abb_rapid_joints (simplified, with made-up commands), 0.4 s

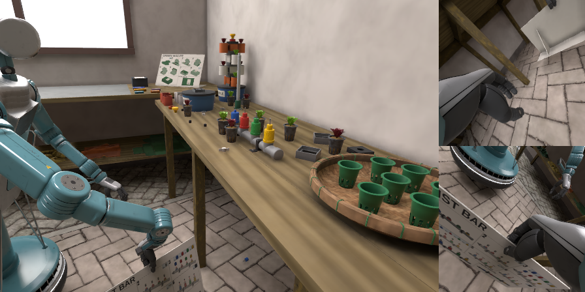R joints 73 35 -76 46 -80 65 67, 565 -320 370, 7 -19 -98, -36 91 -20, 0, tips 14 39 124, 23 51 125, 6 52 125. L joints 27 44 -53 95 -9 -19 48, 478 194 354, 14 -9 -99, -86 49 -17, 33, tips 15 -23 124, 24 -71 126, 6 -71 126. Torso joints 25. Base. Camera 507 -1055 1078, 36 87 -34, 92 -39 1
T_ROB_R: MoveAbsJ [72.9,35.3,-76.2,46.2,-80.3,64.6,66.5], v10, fine, tool0;
T_ROB_R: g_MoveTo 0.0;
T_ROB_R: Set_thumb [14.4,39.2,123.8];
T_ROB_R: Set_index [23.4,50.7,125.1];
T_ROB_R: Set_middle [6.1,52.1,124.8];
T_ROB_L: MoveAbsJ [26.9,44.1,-53.0,95.3,-9.0,-19.5,48.4], v10, fine, tool0;
T_ROB_L: g_MoveTo 33.5;
T_ROB_L: Set_thumb [15.5,-22.8,123.8];
T_ROB_L: Set_index [23.6,-71.1,125.5];
T_ROB_L: Set_middle [6.0,-71.5,125.6];
Set_torso [25.1];
Set_base [0.0,0.0,0.0];

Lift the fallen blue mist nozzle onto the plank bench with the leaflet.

T_ROB_R: MoveAbsJ [71.2,35.2,-73.9,47.6,-78.6,57.4,81.7], v80, fine, tool0;
T_ROB_R: Set_thumb [16.7,63.0,112.8];
T_ROB_R: Set_index [20.5,39.5,120.0];
T_ROB_R: Set_middle [5.5,41.3,118.6];
T_ROB_L: g_MoveTo 34.0;
T_ROB_L: Set_thumb [15.6,-22.7,123.9];
Set_base [0.2,0.1,0.0];
